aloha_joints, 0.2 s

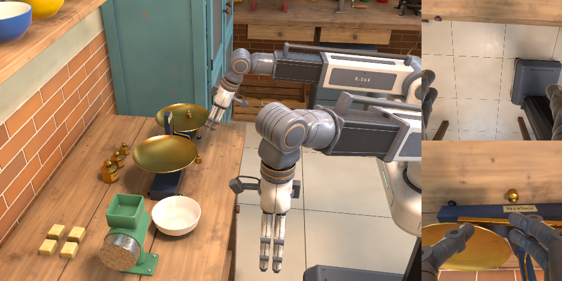R joints -6 96 120 -3 -73 -85, 681 -116 141, 39 -1 -92, -1 100 -2, 40, tips 0 -29 146, 12 28 147, -12 28 147. L joints 40 112 161 0 -112 50, 462 520 284, 0 0 -100, 0 -100 0, 126, tips 0 75 145, 12 -74 147, -12 -74 147. Torso joints 664. Camera 479 1120 896, 14 -82 -55, -99 -15 -1
[0.705, 1.951, 0.161, -0.001, -1.952, 0.866, 1.00, 0.000, 0.075, 0.145, 0.012, -0.074, 0.147, -0.012, -0.074, 0.147, -0.105, 1.669, 0.120, -0.055, -1.270, -1.478, 0.32, 0.000, -0.029, 0.146, 0.012, 0.028, 0.147, -0.012, 0.028, 0.147, 0.664]

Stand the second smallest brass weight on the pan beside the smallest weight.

[0.704, 1.951, 0.161, -0.001, -1.952, 0.867, 1.00, 0.000, 0.075, 0.145, 0.012, -0.074, 0.147, -0.012, -0.074, 0.147, -0.123, 1.577, 0.094, 0.024, -1.088, -1.654, 0.32, 0.000, -0.029, 0.146, 0.012, 0.028, 0.146, -0.012, 0.029, 0.147, 0.664]
